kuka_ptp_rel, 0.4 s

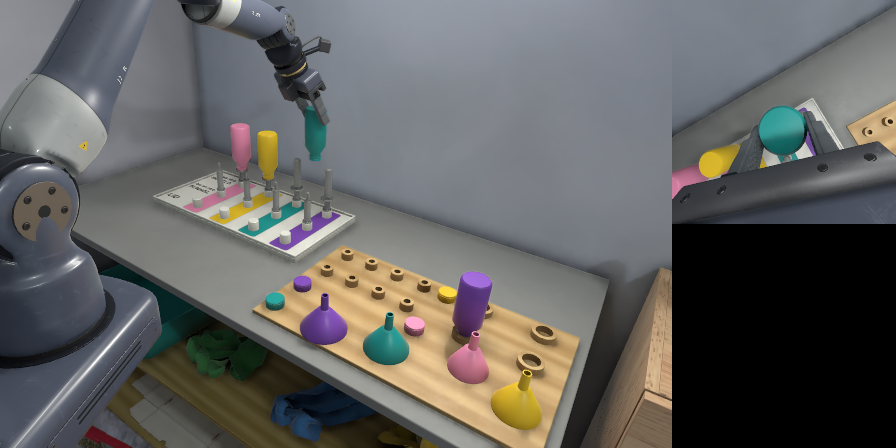R joints 13 51 54 -16 49 -147, 714 -205 1033, 39 -31 -87, -62 -79 0, 51. Torso joints 535. Base. Camera -334 -432 1326, 87 14 -47, 18 -98 4

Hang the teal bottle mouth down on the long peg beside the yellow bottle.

PTP_REL {A1 -4.35, A2 3.82, A3 -6.48, A4 0.84, A5 2.40, A6 -1.58}
GRIP(49.0)
